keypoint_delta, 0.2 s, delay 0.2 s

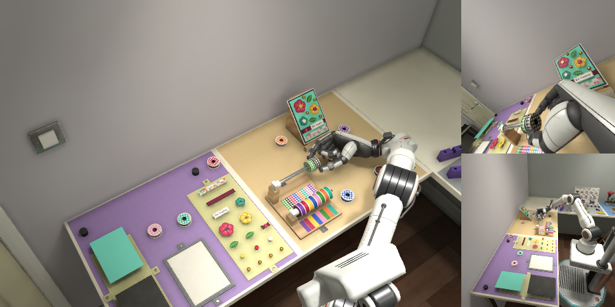R 299 1246 1004, -81 27 -52, -54 0 84, 24, tips 22 35 176, 21 97 178, 9 64 89, -14 61 79, -31 60 72. Base. Camera 2147, 0 77 64, 100 0 0

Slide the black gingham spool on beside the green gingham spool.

R483500489502501497497501504t500497500i500503500m500500500r500500500l501500500 B500500500
